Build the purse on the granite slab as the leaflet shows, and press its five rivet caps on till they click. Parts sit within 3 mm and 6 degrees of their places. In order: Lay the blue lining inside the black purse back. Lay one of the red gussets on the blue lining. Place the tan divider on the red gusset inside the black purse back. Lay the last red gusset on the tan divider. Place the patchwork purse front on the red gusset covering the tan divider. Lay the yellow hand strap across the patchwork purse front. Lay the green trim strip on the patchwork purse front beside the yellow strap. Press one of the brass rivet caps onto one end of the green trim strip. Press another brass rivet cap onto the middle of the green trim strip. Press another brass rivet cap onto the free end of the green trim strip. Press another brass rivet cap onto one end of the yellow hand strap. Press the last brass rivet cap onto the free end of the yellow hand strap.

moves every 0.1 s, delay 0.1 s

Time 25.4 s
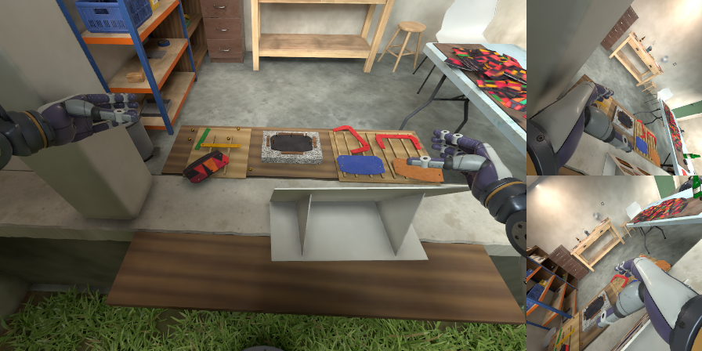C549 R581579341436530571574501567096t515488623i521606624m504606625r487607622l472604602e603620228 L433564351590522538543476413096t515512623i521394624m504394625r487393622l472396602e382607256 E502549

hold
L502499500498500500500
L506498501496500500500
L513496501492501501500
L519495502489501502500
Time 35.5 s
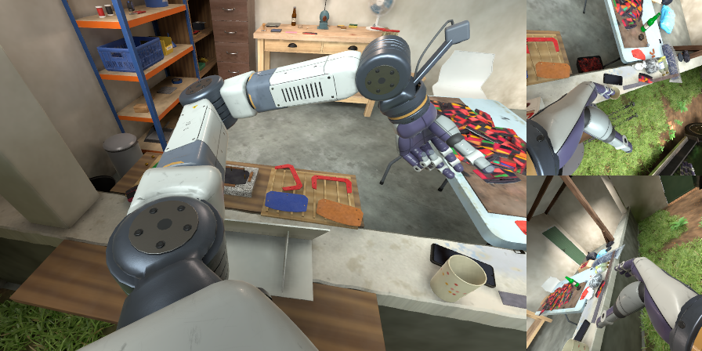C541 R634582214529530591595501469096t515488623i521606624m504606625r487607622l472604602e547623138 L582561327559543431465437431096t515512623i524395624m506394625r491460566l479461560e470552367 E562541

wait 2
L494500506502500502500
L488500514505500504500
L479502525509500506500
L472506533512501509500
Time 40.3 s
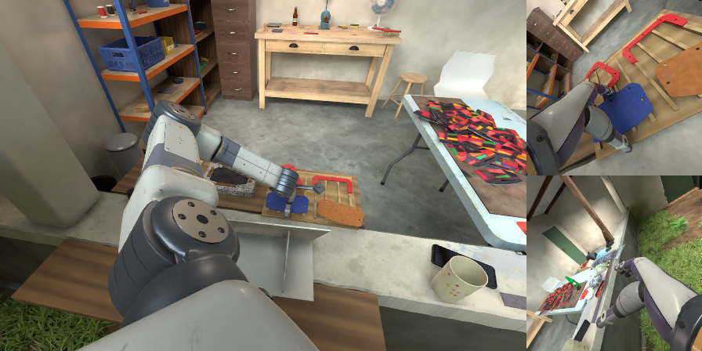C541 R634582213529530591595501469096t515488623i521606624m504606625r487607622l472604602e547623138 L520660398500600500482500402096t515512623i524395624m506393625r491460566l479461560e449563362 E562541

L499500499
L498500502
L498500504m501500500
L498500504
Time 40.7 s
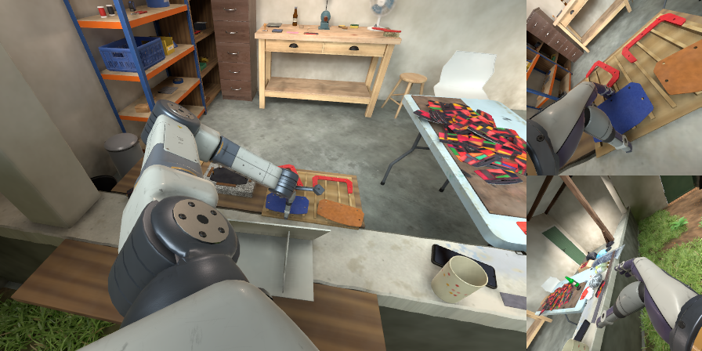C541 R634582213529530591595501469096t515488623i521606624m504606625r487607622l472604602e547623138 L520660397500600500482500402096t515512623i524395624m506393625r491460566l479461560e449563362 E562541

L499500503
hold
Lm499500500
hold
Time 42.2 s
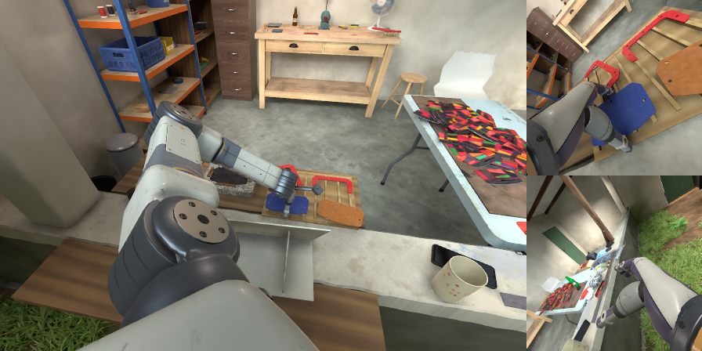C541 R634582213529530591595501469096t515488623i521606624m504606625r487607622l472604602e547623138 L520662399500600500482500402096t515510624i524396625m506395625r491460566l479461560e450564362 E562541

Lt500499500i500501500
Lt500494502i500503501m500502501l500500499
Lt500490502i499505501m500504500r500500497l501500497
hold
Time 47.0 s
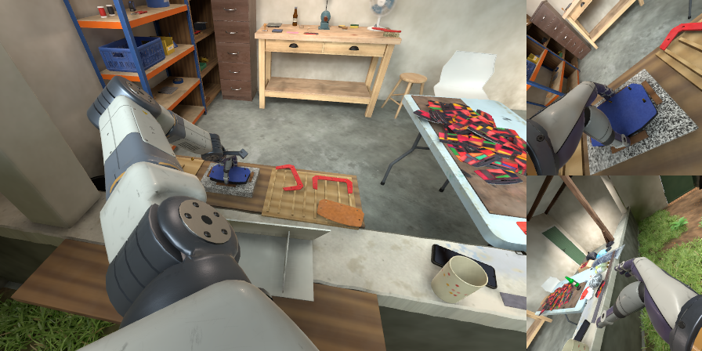C541 R634582213529530591595501469096t515488623i521606624m504606625r487607622l472604602e547623138 L464654433500600501482501402088t515504624i524401625m507401625r490457556l478458550e433549355 E562541

hold
hold
hold
Lt500496501i500503501m500502501
Lt501500500i500501500m500501500
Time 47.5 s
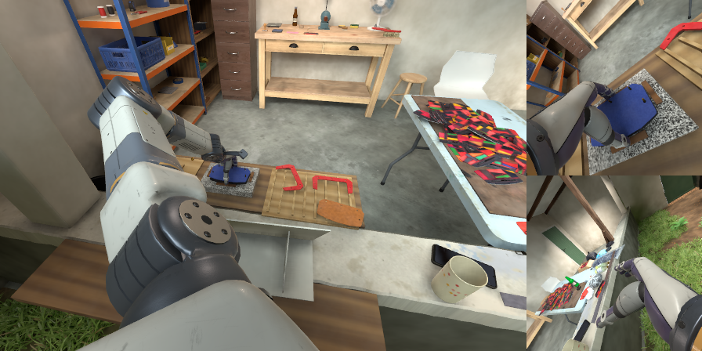C541 R634582213529530591595501469096t515488623i521606624m504606625r487607622l472604602e547623138 L464655433500600501482501402088t515504624i524401625m507401625r490457556l478458550e433549355 E562541

Lt500502500i500498500m500498500
Lt500504500i500495500m500496500
Lm500495500
Lt500503500i500498500m500498500r500501502l500501501
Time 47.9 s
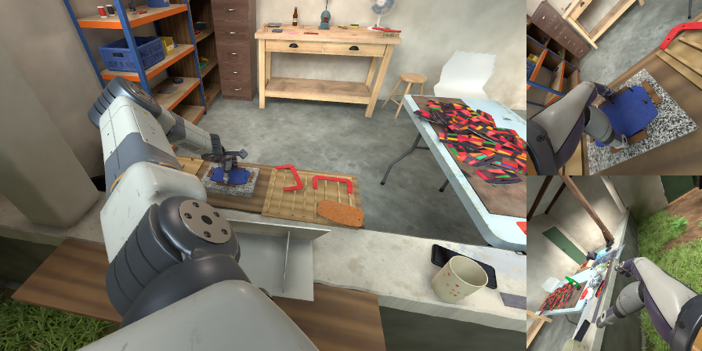C541 R634582213529530591595501469096t515488623i521606624m504606625r487607622l472604602e547623138 L464655433500600501482501402095t515508624i524397625m507398625r490457556l478458550e433549355 E562541

Lr500502504l501503503
Ll500501504
Li500501500r500501506l500501504
Lr500501505l500500506
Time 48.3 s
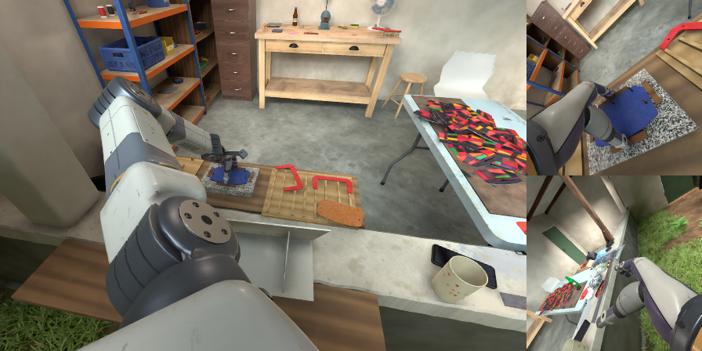C541 R634582213529530591595501469096t515488623i521606624m504606625r487607622l472604602e547623138 L464654433500600501482501402096t515509624i524396625m507397625r490459559l478460554e433549355 E562541

Lr500500504
hold
Lr500500502
L500498500l501500501
L500492500
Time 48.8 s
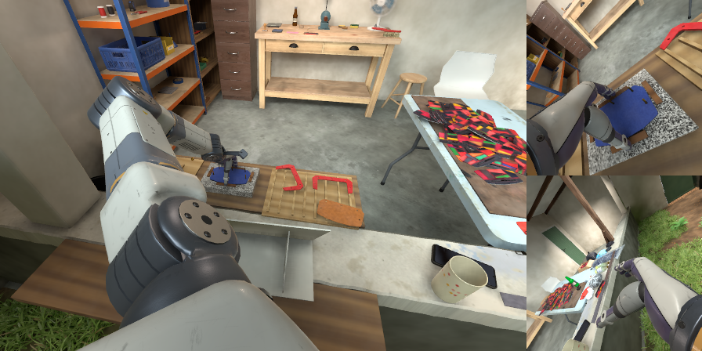C541 R634582213529530591595501469096t515488623i521606624m504606625r487607622l472604602e547623138 L464654433500600501482501402096t515510624i524397625m507397625r490459564l478461559e433549355 E562541

L500483500
L500472500
L500465500
L500469499
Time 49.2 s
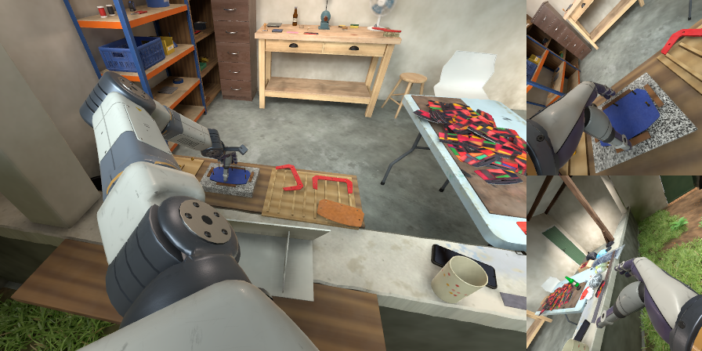C541 R634582213529530591595501469096t515488623i521606624m504606625r487607622l472604602e547623138 L464649433500600501483501402096t515510624i524397625m507397625r490460566l479461560e431546353 E562541

L500478499
L500489500
hold
hold
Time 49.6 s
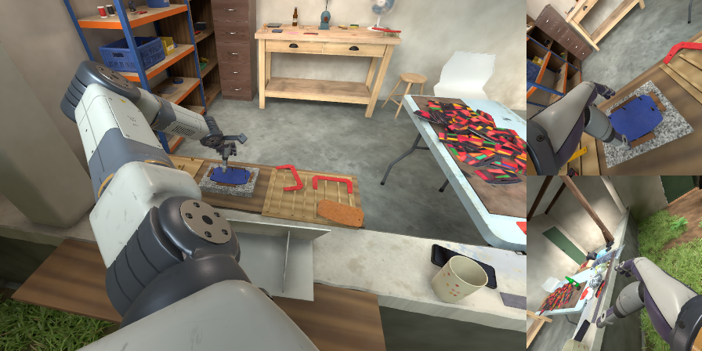C541 R634582213529530591595501469096t515488623i521606624m504606625r487607622l472604602e547623138 L464639433500600501482501402096t515510624i524397625m507397625r490460566l479461560e427541351 E562541

hold
R500501500
R500505500e500505500 L500499500e497504498
R500511500e500511500 Le495507496
R500515500e501516500 Le494509495
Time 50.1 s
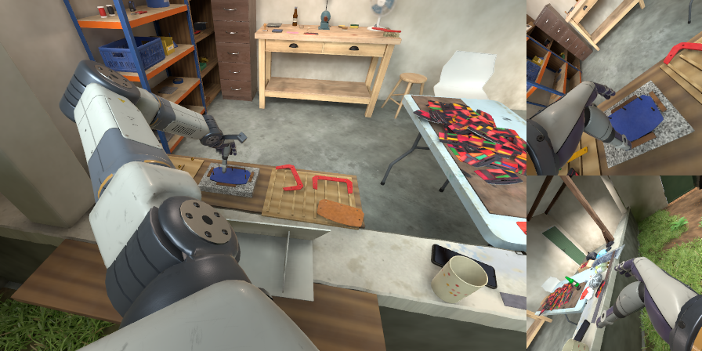C541 R634582213529530591595501469096t515488623i521606624m504606625r487607622l472604602e547623138 L464639433500600501482501402096t515510624i524397625m507397625r490460566l479461560e427541350 E562541

R500515500e501516500 L500500500e495509495
R500513500e501514500 Le496508496
R500509500e500509500
Re500504500 L500500500
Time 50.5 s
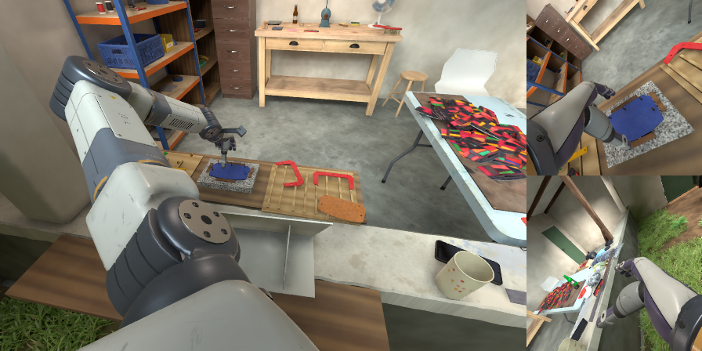C541 R634582213529530591595501469096t515488623i521606624m504606625r487607622l472604602e547623138 L464633433500600501482501402096t515510624i524397625m507397625r490460566l479461560e425539348 E562541

R500501500
hold
hold
L508502500500503500500t500490500i500510500m500508500
L517504501500508500500t500486500i500514500m500512500
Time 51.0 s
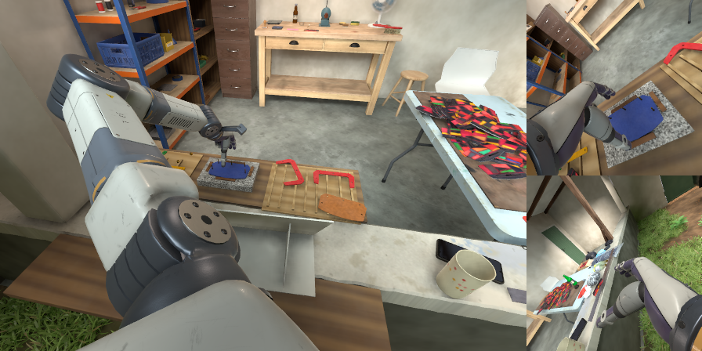C541 R634582213529530591595501469096t515488623i521606624m504606625r487607622l472604602e547623138 L464632433500600501482501402096t515509624i524397625m507397625r490460566l479461560e425538348 E562541

L531507501500515500500t500487500i500512500m500512500
L540509502500520500500t500488500i500512500m500512500
L550511502500525500500t500487500i500513500m500512500
L554511502500527500500t500487500i500512500m500512500
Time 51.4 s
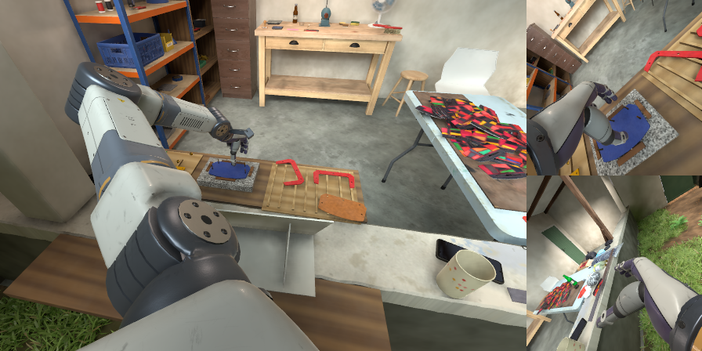C541 R634582213529530591595501469096t515488623i521606624m504606625r487607622l472604602e547623138 L476634433500600500462500407064t515493624i524415625m507412625r490460566l479461560e428542351 E562541

L557512502500529500500t500489500i500512500m500512500
L557511502500529500500t500491500i500505500m500512500
L557512502500529500500t500498500i500505500m500505500
L557512502500529500500t500498500i500503500m500504500
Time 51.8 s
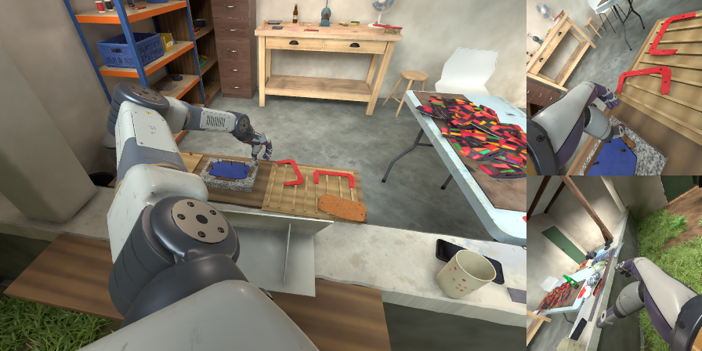C541 R634582213529530591595501469096t515488623i521606624m504606625r487607622l472604602e547623138 L498639434500600500430500428037t515479624i524427625m506428625r490460566l479461560e437552357 E562541

L557512502500528500500t500501500i500501500m500501500
L555512502500528500500t501496499i500502499m500504499l500500499
L550511502500526500500t500497500i500501500m500501500l500501500
L544509502500523500500t500495499i500503499m500502499l500500499
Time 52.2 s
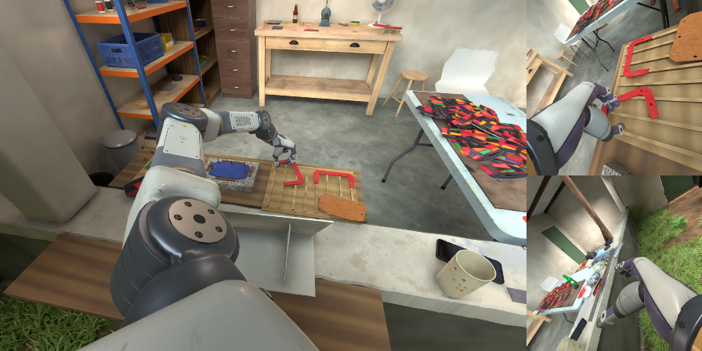C541 R634582213529530591595501469096t515488623i521606624m504606625r487607622l472604602e547623138 L520644435500600499409500459033t515478624i524430625m506430625r490460565l479461559e454564363 E562541

L532506502500516500500t501490498i499505499m500505498r500500497l500500498
L520504501501510500500t500498500i500501500m500501500r499500500l500499500
L509502500501505500500t500495499i500502500m500502500r500500499l500500499
Lt499506501i500497501m500496501r500500502l500500502
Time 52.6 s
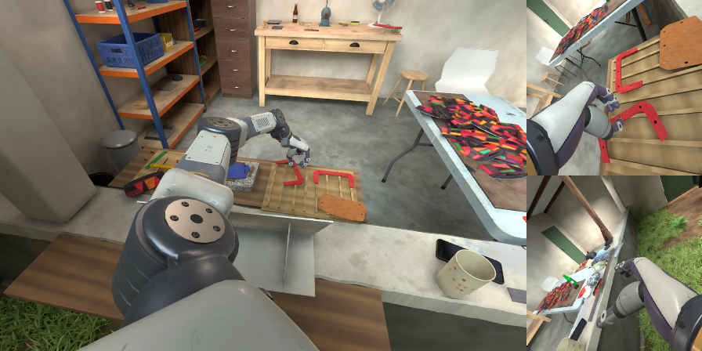C541 R634582213529530591595501469096t515488623i521606624m504606625r487607622l472604602e547623138 L531646436500600499402500479023t516471623i523433624m506433624r490460564l479461558e472573365 E562541

L501501500t500505501m500497501
L500500501500500500500
Lt500502501
hold
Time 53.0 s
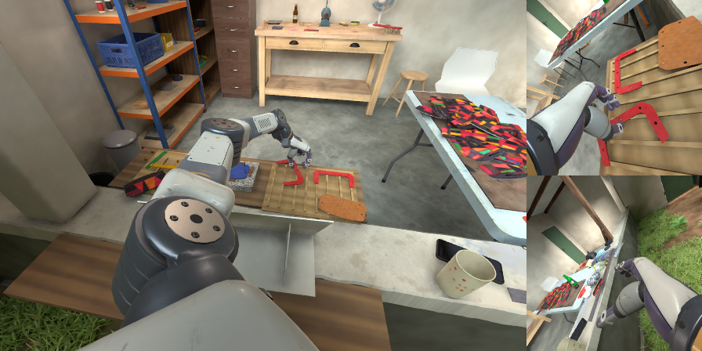C541 R634582213529530591595501469096t515488623i521606624m504606625r487607622l472604602e547623138 L532646436500600499402500480031t515476624i523431625m507430625r490460566l479461560e474573365 E562541

L500500500
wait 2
L500507501
L499513502
L499517502
L500516502
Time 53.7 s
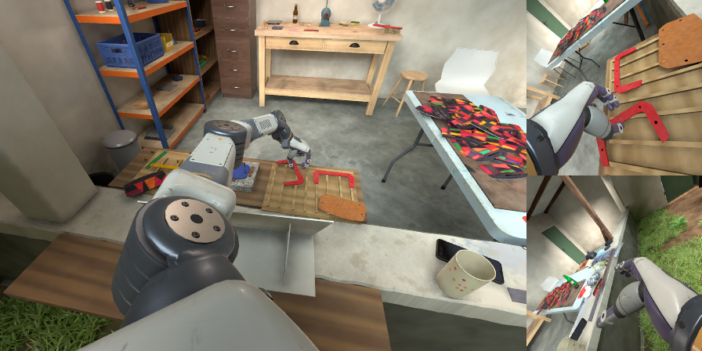C541 R634582213529530591595501469096t515488623i521606624m504606625r487607622l472604602e547623138 L532648436500600499402500480031t515476625i523431625m507430625r490460566l479461560e476575364 E562541

L500513501
L500511500
hold
hold
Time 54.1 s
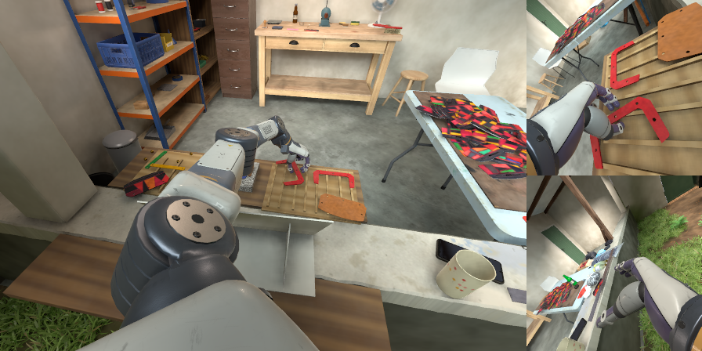C541 R634582213529530591595501469096t515488623i521606624m504606625r487607622l472604602e547623138 L532654436500600499402500480031t515476625i523431625m507430625r490460566l479461560e482579363 E562541

hold
Lt500494500i500510500m500505500
hold
Lt500494500i500505500m500505500
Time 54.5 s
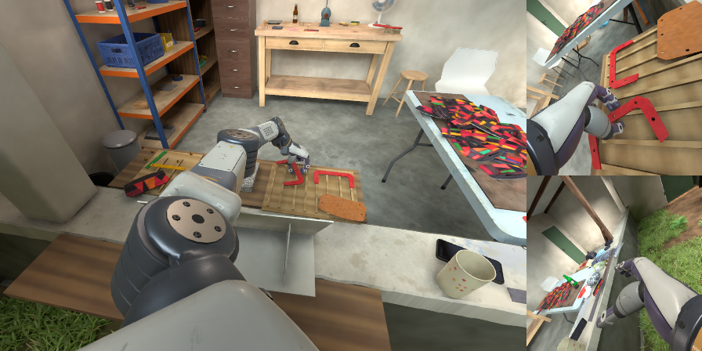C541 R634582213529530591595501469096t515488623i521606624m504606625r487607622l472604602e547623138 L532654436500600499402500480025t515474625i524435626m507432625r490460566l479461560e482579363 E562541

Lt500495500i500503500m500505500
Lt500500499i500501500m500505500
Lt500497499i500503499m500501499l500500499
Lt501493497i499505498m500502498r500500497l500500497
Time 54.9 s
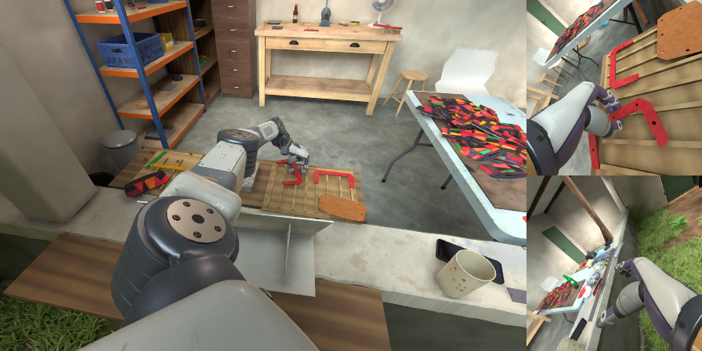C541 R634582213529530591595501469096t515488623i521606624m504606625r487607622l472604602e547623138 L532654436500600499402500480018t515471625i524438626m507438626r490460566l479461560e482579363 E562541

Lt501491498l501500497
Lr500500497
Li499505499r500500497l501499497
hold
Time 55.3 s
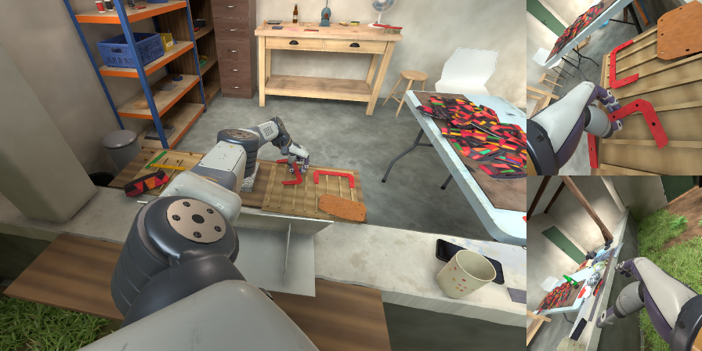C541 R634582213529530591595501469096t515488623i521606624m504606625r487607622l472604602e547623138 L532654436500600499402500480017t515470624i523439625m507437624r490460563l479461557e482579363 E562541

Lr500500497
Lr500500497l500500498
L500499500
L499492501r500499497l500500498
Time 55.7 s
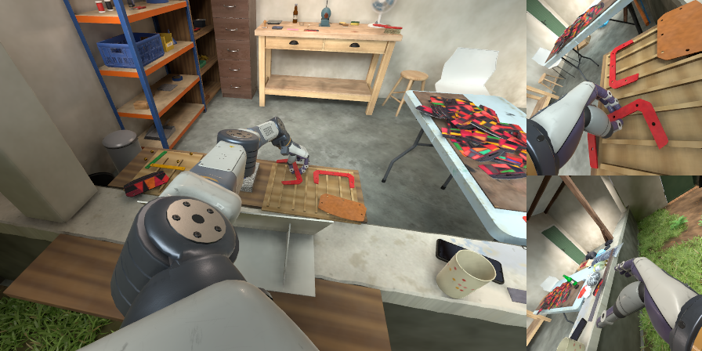C541 R634582213529530591595501469096t515488623i521606624m504606625r487607622l472604602e547623138 L532654436500600499402500480017t515470624i523439626m507437624r491460559l479460554e482579363 E562541

L496484501500498500500e479485506
L483479502500491500500
L468478502500484500500r499499499l500499499
L454480503500477500500
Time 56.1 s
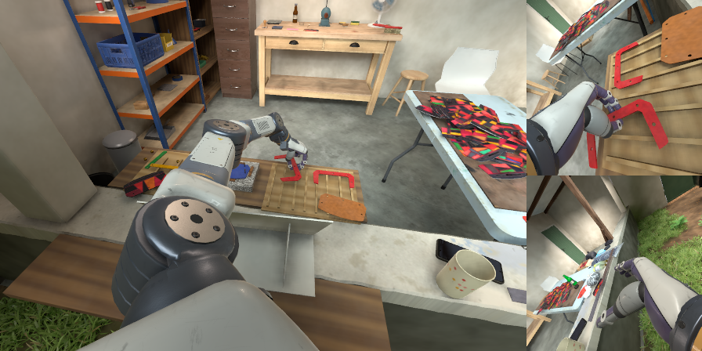C541 R634582213529530591595501469096t515488623i521606624m504606625r487607622l472604602e547623138 L528648437499600499404499473017t515470624i523439626m507437624r491459557l479460552e474574364 E562541

L447483504500473499500
L443486504500470499500r500499499l500499499
L442488504500470500500
L443490504500470500500
